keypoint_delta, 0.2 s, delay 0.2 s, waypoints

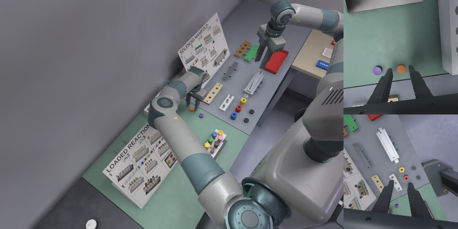R 406 773 770, 0 100 0, 32 0 -95, 36. L 100 1055 715, 0 100 0, -81 0 59, 42. Base. Camera 1095, -1 85 53, 100 1 0

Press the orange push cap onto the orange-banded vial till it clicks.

R500500500500500500499501500 L498521499501500500501500500 B501500500
